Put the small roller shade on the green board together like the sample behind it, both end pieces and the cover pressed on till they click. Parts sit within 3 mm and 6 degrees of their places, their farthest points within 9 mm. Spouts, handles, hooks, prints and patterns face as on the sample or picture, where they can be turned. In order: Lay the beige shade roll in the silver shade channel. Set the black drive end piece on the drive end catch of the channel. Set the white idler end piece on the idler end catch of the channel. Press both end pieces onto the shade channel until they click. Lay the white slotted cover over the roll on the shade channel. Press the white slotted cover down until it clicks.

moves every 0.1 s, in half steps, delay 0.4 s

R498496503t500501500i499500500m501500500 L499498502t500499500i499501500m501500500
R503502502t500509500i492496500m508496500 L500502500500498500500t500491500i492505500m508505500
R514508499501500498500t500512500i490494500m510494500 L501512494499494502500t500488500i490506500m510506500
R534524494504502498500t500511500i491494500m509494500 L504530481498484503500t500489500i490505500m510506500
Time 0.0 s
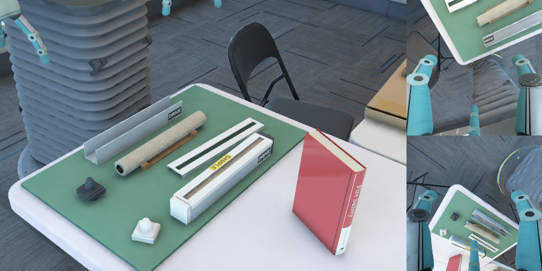C534 R399611487500600500555500583142t500418647i571541647m429541647e335578497 L491604559500600500445500417142t500582647i571459647m429459647e512544626

R557540489506502494500t500508499i491495499m509495499 L506550466497474505500t500492500i491505500m509505500
R578556486510504492500t500506500i491495500m509495500 L509566452496464507500t500494500i490505500m510506500
R593566483511504490500t500505500i491495500m509495500 L510580443495458509500t500495500i490506500m510506500
R603572482513506489500t500506500i490494500m510494500 L512586440495454509500t500495500i491506500m510505500
R606574481513506489500t500507500i490494500m510494500 L510588439494452510500t500493500i490506500m510506500
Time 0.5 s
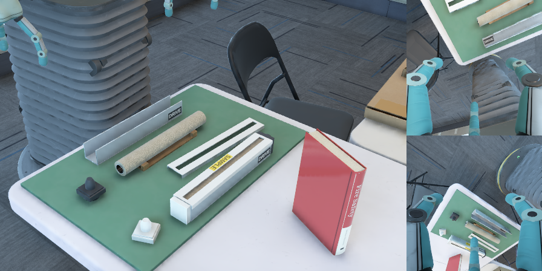C534 R400612487500600501555499583127t500428647i562536647m438536647e335576496 L491605558500600500446500416127t500572647i562464647m438464647e512546626

R609576480512506488500t500508500i491494500m509494500 L510588439494452510500t500492500i491505500m509505500
R607576479512506488500t500508500i496498500m504498500e601488471 L511588437494452510500t500492500i496502500m504502500
R606576481512506488500t500508500i496498500m504498500e608492473 L511588437495454509500t500492500i497502500m503502500
R606576481512506488500t500508500i498499500m502499500e617490478 L511588437495452509500t500491500
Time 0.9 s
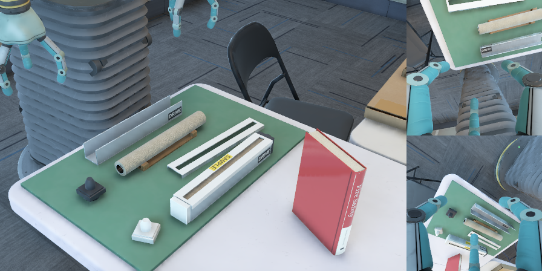C534 R414622484504600507557493582102t500438647i550529647m450529647e343567494 L493617549495600497466496406102t500563647i549472647m451472647e512555619

R606576481512504488500t500501500i493496499m507496499e628488483 L510588439495454509500t500499500i493504499m506504499
R607574479512504488500t500512499i481489496m519489496e636490489 L510590439494452510500t500488498i480511495m520511495
R604572480512504488500t500505499i495497499m505497499e636502494 L509586441494454510500t500495499i495503499m505503499
R600570480509506489500t500501500i506503501m494503501e631514498 L508584442495456509500t500499500i506496501m494496501
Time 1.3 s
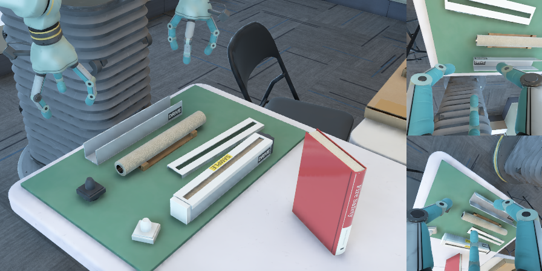C534 R431634481509599513559484579084t500448647i542524647m458524647e358562490 L495632539491599493491492401084t500553647i542476647m458476647e511568613

R585558482508504491500i511506502m489506502e611526500 L508568451496462507500
R564544486505504491500e589522503 L505552464497472505500i507496501m493496501
R539526493e562514504 L503530479496482502500
L501514491
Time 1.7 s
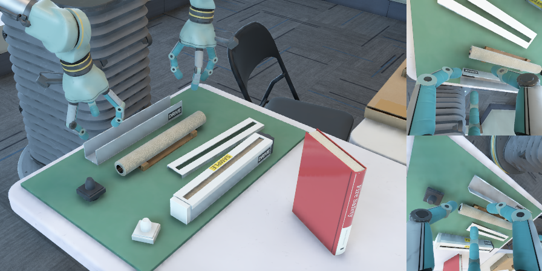C534 R446645479514597519560476577060t500456646i530518645m470518645e378560488 L496644530488599489514491401060t500544646i530483645m470483645e508580606

hold
L500500504500498500500
hold
hold
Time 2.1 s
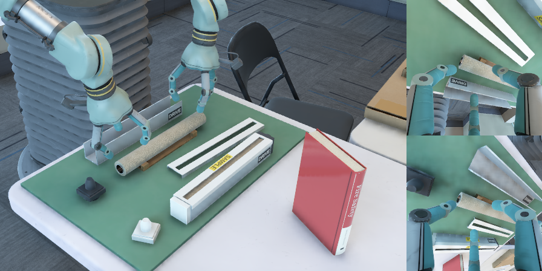C534 R459655476519595524560470574076t500454647i540523647m460523647e393563488 L498656521487598485535490407076t500546647i540477647m460477647e503588601

hold
hold
L498496503
R500494504 L498494503
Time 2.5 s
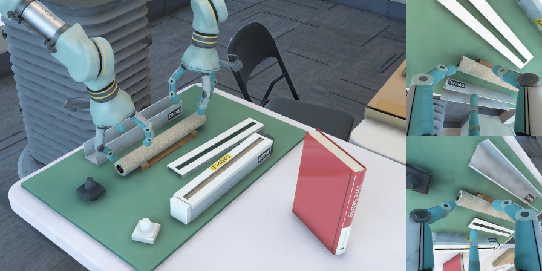C534 R460656475520595524560469574076t500454647i540523647m460523647e394562489 L498657521487598484536489407076t500546647i540477647m460477647e502589601

R499492506 L497492505
hold
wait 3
R499504502 L500504504
R500514504e518508501 L500514504
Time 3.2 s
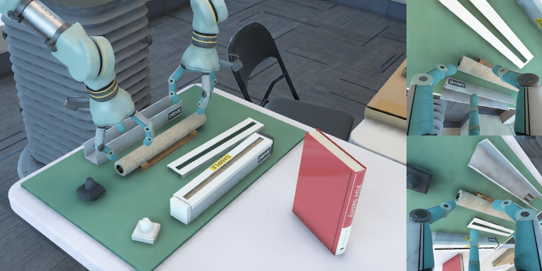C534 R461655476520595524560469574076t500454647i540523647m460523647e394562489 L498656521487598484536490407076t500546647i540477647m460477647e502589601

R501532505e543504506 L498532503
R502546508502500501500e567494516 L499546502
R504550509e588490524 L497552498
R505546507500500500500e604486533 L494548494
R508530510e588488531 L489534491
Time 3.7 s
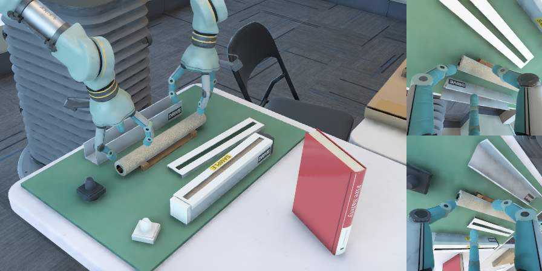C534 R460656476520595524560469574076t500454647i540523647m460523647e394562489 L498657521487598484536490407076t500546647i540477647m460477647e503589601

R511516513 L484516488
R511504516 L484504488
R510498515 L487498490
hold
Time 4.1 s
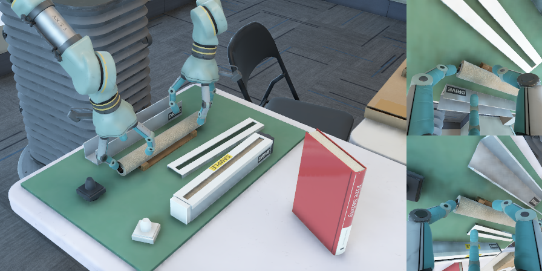C534 R461664477519595525560469573076t500454647i540523647m460523647e405560492 L498665521487598484536490407076t500546647i540477647m460477647e501594600

hold
hold
R501496505t500502500
Rt500503500 L496496502i498501500
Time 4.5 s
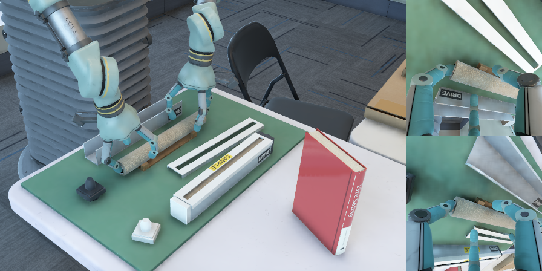C534 R463666478520595524560469574076t500453647i540523647m460523647e412558495 L496667519487598484536490407076t500546647i540477647m460477647e497596597

Li497502500
R500494504 L496492502
R500486504t500504500 L498484503i496502500
R500470504e489492498 L498470503
R500448504t500505499e478480499 L497448505i495503500
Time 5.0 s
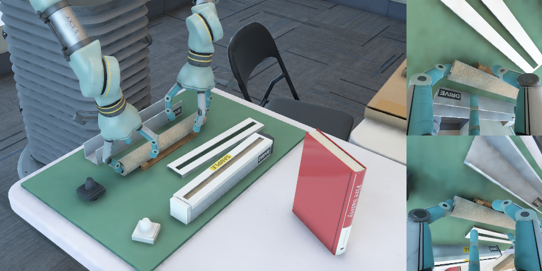C534 R463666479519595524560469574078t500452647i540523647m460523647e413558495 L495667518487598484536490407078t500546647i542476647m460477647e497596597

R495434509e466470499 L492434509
R483432518t500505499e457464498 L481432517i494504500
R466440531e444460497 L466440531
R447458548e428466492 L445458546
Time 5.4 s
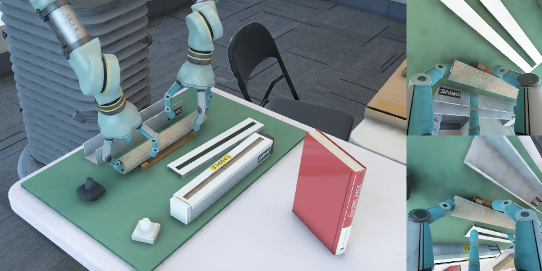C534 R463664479519595524560469574077t500452647i540523647m460523647e412557495 L495665518487598484536490407078t500546647i542475647m460477647e497595597

R429474562e421468493 L429474562i494503499
R418486572e423468497 L414488572i494503499
R422496570e439472501 L418496568i494503499
R441506558t500505500e462486501 L436506553
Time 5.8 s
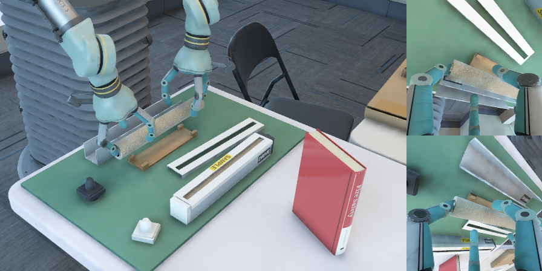C534 R460655481520595524560469574077t500453646i540523647m460523647e406551495 L492656520487598484536490407078t500546647i542476647m460477647e501589599

R462512538 L459512534
R481510521 L480512518i494503500
hold
Li494504500
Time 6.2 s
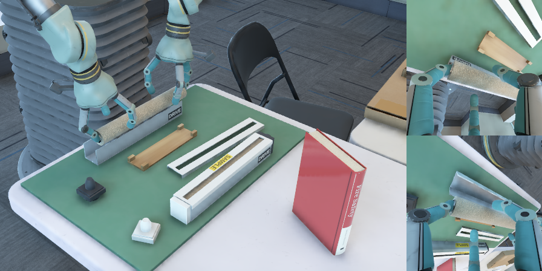C534 R450653490520595524560469574077t500453646i540523647m460523647e393545494 L482654529487598484536489407077t500546647i541477646m460477647e508587606

hold
hold
Li493504499
L497496501
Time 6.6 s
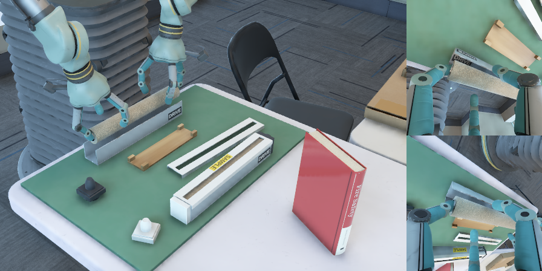C534 R445655494520595524560469574076t500453647i540523647m460523647e391544494 L477656533487598484537490407077t500546647i541476647m460477647e509588608

hold
R500500504 L496500500
R495508504 L497506498
R494516506t500505500 L497518498
R493526505 L497528498i494503500
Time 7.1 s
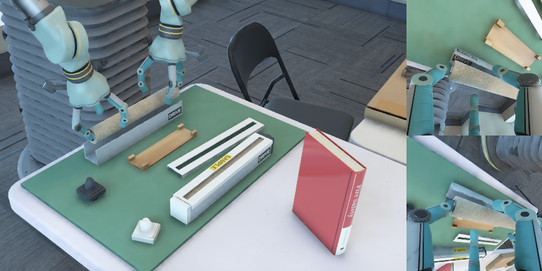C534 R445655494519595524560469574076t500453647i540523647m460523647e390544494 L477657533487598484537490407076t500546647i540477646m460477647e509588608

R495532504 L497536498
R498536503 L496538500
R500536504 L497538501
R499534506 L497538501
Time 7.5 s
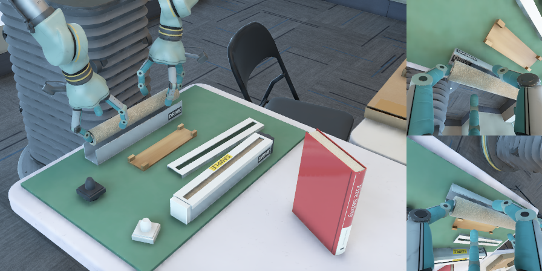C534 R444656494519595524560469574076t500453647i540523647m460523647e391545494 L477658533487598484537490407076t500546647i540477646m460477647e509589608

R501528505 L499532502
R501520505 L499524502
L497514501
R500504504 L497506501
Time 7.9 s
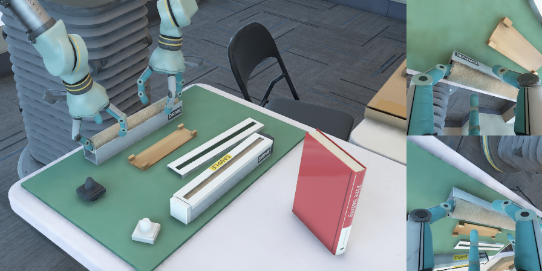C534 R444663494519595524560469574076t500454647i540523647m460523647e392549493 L477664532487598484536490407077t500546647i541476647m460477647e508593607

hold
hold
Rt500504499
hold
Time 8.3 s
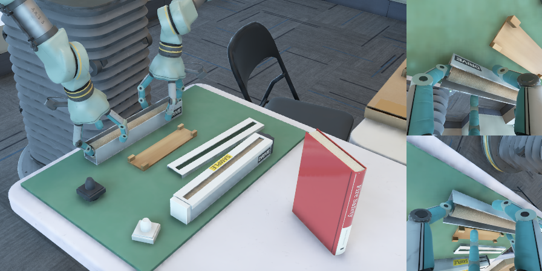C534 R444666494519595524560469574076t500454647i540523647m460523647e393552492 L477669532487598484536490407076t500546647i540477647m460477647e507596607

R501496503 L499500502
R497496498 L503498506
R491494492 L509498512
R485492486 L512494519
R482490483 L516492521
R487490487t500501500 L512490519i501499500
Rt500498501 Li504498500
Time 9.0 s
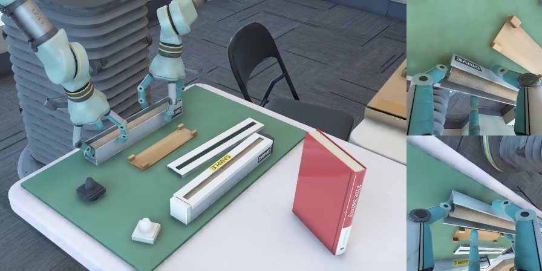C534 R444667494519595524560469574076t500454646i540523647m460523647e393552491 L477669533487598484536490407076t500546647i539477646m460477647e507596607

Rt500497501 Li505497500
Rt500497500
hold
Lt500499500i500501500m501501500
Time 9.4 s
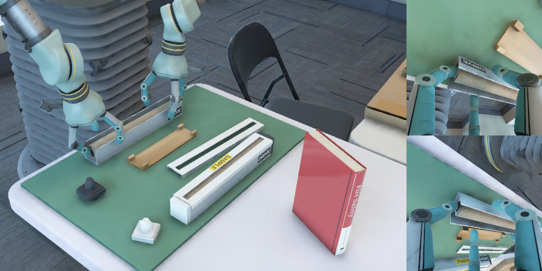C534 R442666491520595524560469574074t500457646i540523647m460523647e391552491 L479668535487598484536490407073t500546647i535480646m460477647e510596610

R499492502497498498500 L499492502496500502500t500495500i496503500m504503500
R498482503494496494500 L501482503493500505500
R498466503489492487500 L503462506487500511500t500495500i496502500m504502500
R496448502483488478500 L506442510478500517500t500495500i496502500m504502500
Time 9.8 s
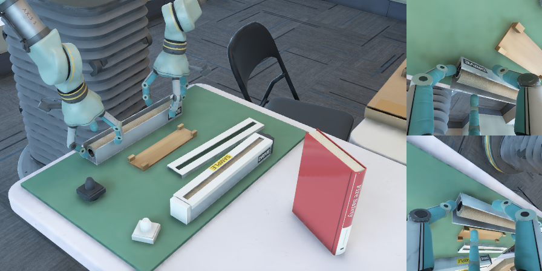C534 R441666491519595524560469574076t500454646i540523647m460523647e390552491 L479668536487598484536490407076t500546647i540477646m460477647e510595610

R496438502475484471500 L519432527473500522500t500495500i496502500m504502500
R496436500471482467500 L534434548470500524500t500495500i496502500m504502500
R497448498468480463500 L555444572471500525500t500495500i501499500m504502500
R496464491468480463500 L571454588472500523500t500495500m504503500
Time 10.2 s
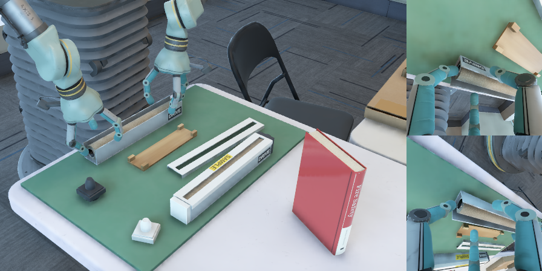C534 R441663491523595522557469576076t500454646i540523647m460523647e389550492 L479665536484597480537487408066t500541647i536480646m464480647e512595612

R496478486468478463500 L579460598473502522500t500495500m504503500
R494486483468480463500 L583462604473502522500t500495500m504502500
R494490483468478463500 L581464603474500520500t500495500m505502500
R494492483468480463500 L578466599476500521500t500495500m505502500
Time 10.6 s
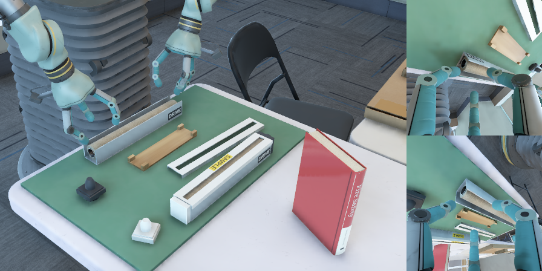C534 R441654490538592510544472585076t500454646i540523647m460523647e380543494 L485655542472590466539478411057t500534647i533481647m469482647e520597627

R495492481468478463500 L567472583481500517500t500495500m504503500
R495492481468480463500 L550478564485500514500t500495500m504503500
R494494478468480463500e406578494 L530486541t500495500m504503500
R493494480468480463500e398594500 Lt500495500m504502500
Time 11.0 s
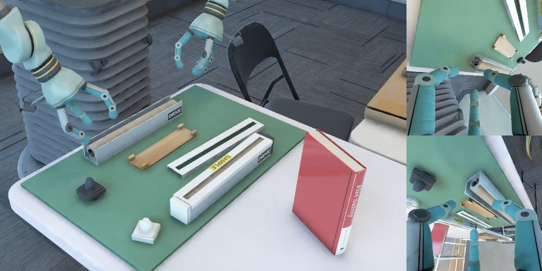C534 R441652487553585502531479593076t500454646i540523647m460523647e370544494 L495650556464582455541471414051t500529647i535480646m473484647e528601652

R493494480470480464500e391610508 Lt500495500m505502500
R494494483474482469500e392622518 Lt500495500m505502500
R497494485477486472500e415608518 L501498503t500495500m505503500e501502498
R499494486477488475500e452574511 Lt500495500m504503500e499504495
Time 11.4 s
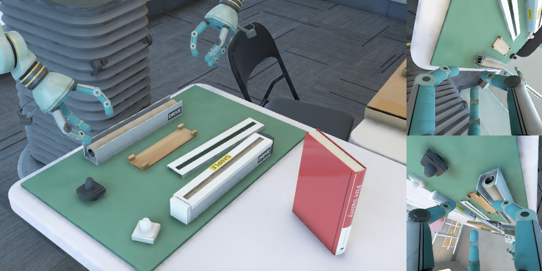C534 R441651483571570495515492599076t500454646i540523647m460523647e357553493 L505646567457573447544466417042t500522647i535480646m479488647e528603668

R499494486475484471500e479544504 Lt500495500m505503500
R497496485473482468500e497536498 L501498503t500495500m505503500
R495496485471478467500e490544501 Lt500495500m505503500
R494494483468478467500e487556502 Lt500495500m505503500
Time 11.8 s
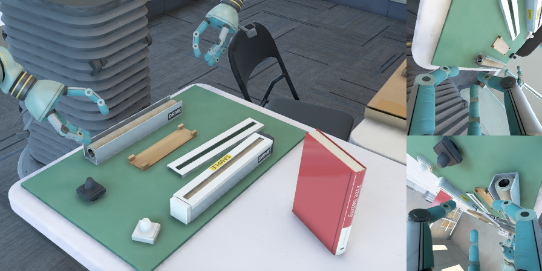C534 R441650480582556493505504600076t500454646i540523647m460523647e340570495 L505646567457573447544466417033t500515647i535480646m484491647e528603669

R494494483465480473500e477570512 Lt500494500m505503500
R494496478464482479500e472576516 Lm505503500
R494498478461486487500e471572518 Lt500498499i498502500m503502498
R495500474460488493500 Lt500492496i490506498m510506494
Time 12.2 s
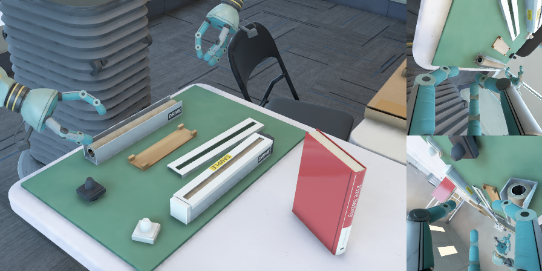C534 R441649477591541495498518598076t500454646i540523647m460523647e338576495 L505646568457573447544466417025t500509647i535480646m490494647e528604669

R495500474458490501500 Lt500498499i496502500m504503499
R494500471457492507500 Li496502501
R497502470455494513500 Li497501501
R497502470453498517500 Li496502500
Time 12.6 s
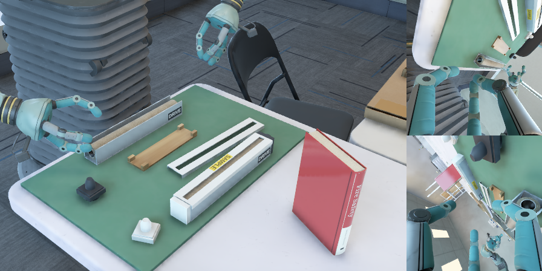C534 R441649473596529497491537592076t500454646i540523647m460523647e334587497 L505646568457573447544466417020t500506647i534481646m493495647e528604669

R497504470451498520500 Li495503500
R495504469451500520500 Li496503500
R495504469450500522500 Lt500499499i496503500m503502498
R495504469450500522500e504498498 Li495503500
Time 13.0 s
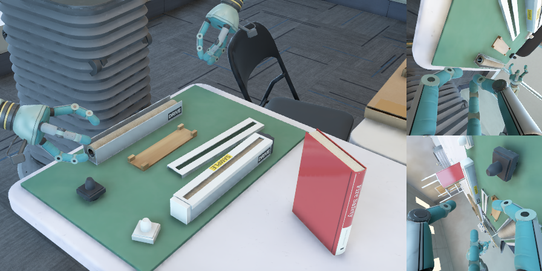C534 R440650468595531495486557581076t500454646i540523647m460523647e333591498 L505646568457573447544466417015t500506647i528484647m493495648e528603669

R496504472450500522500
R496506475452500523500 Li495502500
R496510479453500521500 Li495503500
R496516486453498521500 Li495503500
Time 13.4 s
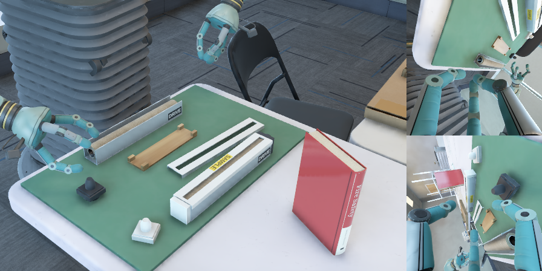C534 R440652463592538487479573566076t500454646i540523647m460523647e333591498 L505646568457573447544466417012t500506647i524487647m493495648e528603669

R496520495453498521500e487572522 Li495503500
R497520501457500519500 Li495503500
R498516503466500515500 Li495503500
R498510503476500509500 Li495503500
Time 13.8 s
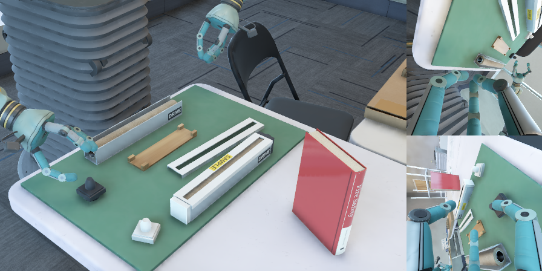C534 R440654457586544475469585542076t500454646i540523647m460523647e333593498 L505646568457573447544466417007t500507647i517490647m494495648e528604669

R498502503487500506500 Li495503500
R498500503 Li495503500
R498496503 Li495503499
Lt500498499i497502499m504503498
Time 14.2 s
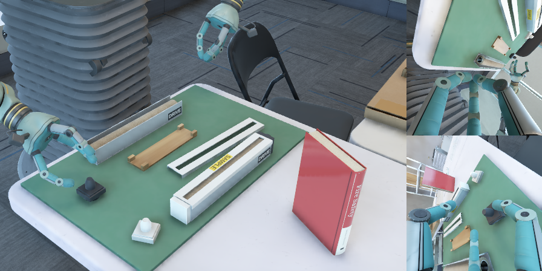C534 R440657456582545465460589522076t500454646i540523647m460523647e330604502 L505646568457573447544466417003t500507647i512493647m494495648e528603669

Lt500495497i495503496m507504496
Rt500505500i497499500m503499500
Rt500516502 Li495503497
Ri498499500 Lt500496498
Rt500525495m501499500
Rt500531485
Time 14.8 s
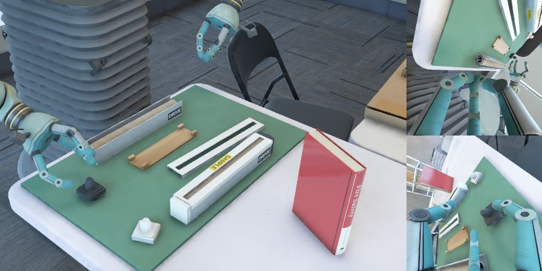C534 R439658456581546464458589519076t500454646i540523647m460523647e330607503 L505646568457573447544466417000t500507647i508496647m493496648e528604669

Rt500530483 Lm506503497
Rt500524485
Rt500518487
Rt500516488 Lt500497498
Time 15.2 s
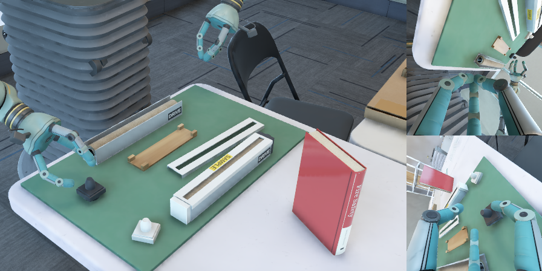C534 R439658456581546464458589519063t500469648i538522647m462522647e330607503 L505646568457573447544466417000t500506647i508496647m494496648e528604669

Rt500515488
Rt500514482 Lm505503497
Rt500510485
hold
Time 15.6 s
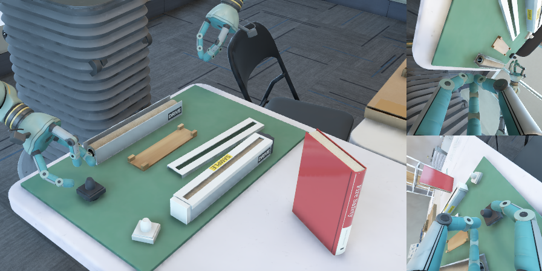C534 R439658456581546464458589519047t500508627i538522647m462522647e330607503 L505646568457573447544466417000t500506647i508496647m494496648e528604669

Rt500501494
Rt500500495
R499498502t500499498
R501504503t500499498
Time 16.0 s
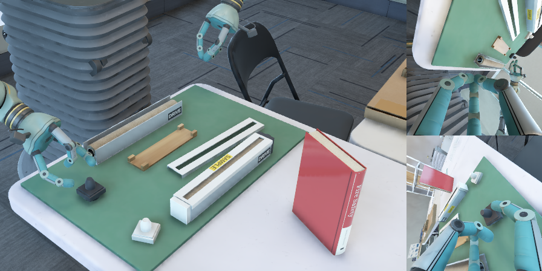C534 R439658456581546464458589519059t500526608i538522647m462522647e330607503 L505646568457573447544466417000t500507647i507496647m494496647e528604669

R503514502t500500498e507526504 Lm505502497
R507526500t500500497e512542507 Lt500497498
R509538496e518552508
R512544495
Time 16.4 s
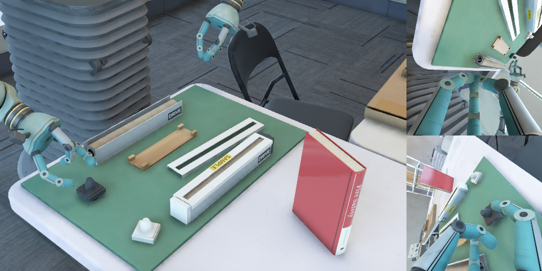C534 R439658456581546464458589519060t500527601i538522647m462522647e330607503 L505646568457573447544466417000t500507647i507496647m494496647e528604669

R511544497
R510536499t500501501
R505522499
Rt500501502
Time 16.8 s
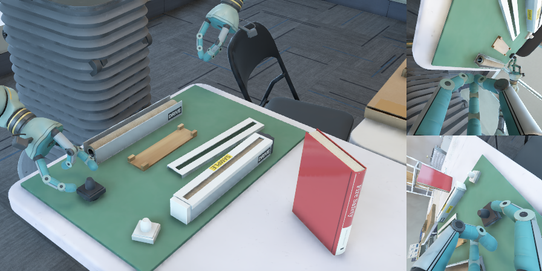C534 R440661456581546464458589519060t500527599i538522647m462522647e331612504 L505646568457573447544466417000t500507646i507496647m494496647e528604669

R500502500498500499500
Rt500501502
Rt500500502
hold
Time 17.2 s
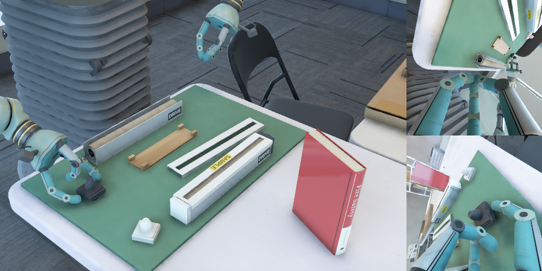C534 R442668455581546464458589519060t500527599i538522647m462522647e334618505 L505646568457573447544466417000t500507646i507496647m494496647e528603669

R500496504i495497500m505497500
Ri495497501m506497501
Ri495497501
Ri494497501m506497501
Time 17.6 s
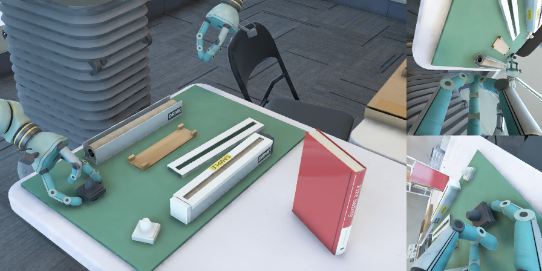C534 R442669455581545464459589518061t500528602i538522647m462522647e334618505 L505646568457573447544466417000t500507646i507496647m494496647e528603669

Ri494496500m506496500
Ri493496500m507496500
Ri493496499m507496499
Ri492496499m508496499
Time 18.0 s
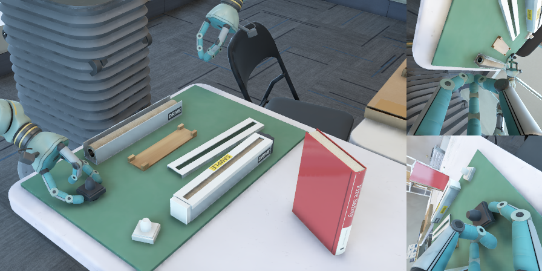C534 R442669455581545464459589518053t500528602i533519648m468519648e334619505 L505646568457573447544466417000t500507646i507496647m494496647e528603669

Ri491497499m508497499
Rm508498499
Ri492499499m508499499
hold
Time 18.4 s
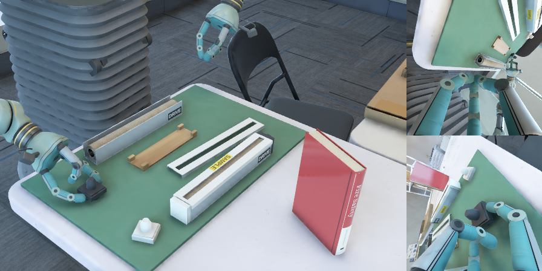C534 R442669455581545464459589518047t500528602i530516648m471515648e334619505 L505646568457573447544466417000t500507646i507496647m494496647e528603669

hold
R499486502504502500500
R499472502509506501500 Lt500497498
R499448502518514501500
